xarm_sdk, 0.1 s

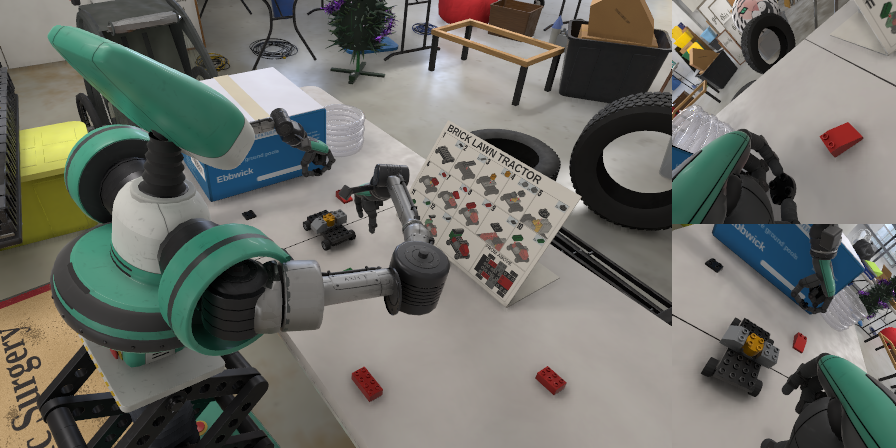R 590 23 833, 6 -3 -100, 32 95 -1, 35, tips 15 13 124, 15 81 126, 6 43 74, -10 40 66, -22 39 60. L 670 321 792, 0 0 -100, -99 13 0, 16, tips 17 -25 107, 17 -67 108, 6 -45 63, -10 -42 56, -22 -42 51. Base. Camera -144 -707 1629, 52 60 -62, 76 -65 1
right.set_servo_cartesian([589.9, 23.0, 832.9, -179.4, 3.6, 161.2])
right.set_gripper_position(306)
right.move_thumb(15.1, 12.9, 124.4)
right.move_index(14.9, 81.5, 125.8)
right.move_middle(5.8, 43.4, 73.8)
right.move_ring(-9.9, 40.1, 66.2)
right.move_little(-21.7, 38.7, 59.5)
left.set_servo_cartesian([670.5, 320.6, 792.4, 180.0, -0.2, -97.7])
left.set_gripper_position(143)
left.move_thumb(17.4, -24.8, 106.9)
left.move_index(17.2, -66.8, 107.8)
left.move_middle(6.4, -45.2, 62.5)
left.move_ring(-10.1, -41.8, 56.3)
left.move_little(-21.9, -41.5, 51.0)
base.move(0.0, 0.0, 0.0)

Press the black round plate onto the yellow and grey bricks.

right.set_servo_cartesian([590.5, -39.0, 829.2, -179.0, 3.2, 152.3])
right.set_gripper_position(308)
right.move_thumb(15.2, 12.8, 124.4)
right.move_index(14.9, 81.7, 125.9)
right.move_middle(5.8, 43.0, 73.0)
right.move_ring(-10.0, 40.2, 65.9)
right.move_little(-21.2, 39.3, 59.2)
left.set_servo_cartesian([654.7, 294.7, 821.6, 179.8, -0.2, -97.7])
left.set_gripper_position(10)
left.move_thumb(17.0, -29.9, 104.5)
left.move_index(18.7, -58.8, 105.2)
left.move_middle(6.4, -44.5, 63.0)
left.move_ring(-10.2, -42.1, 56.2)
left.move_little(-21.2, -40.8, 51.6)
base.move(-0.1, 0.0, 0.0)
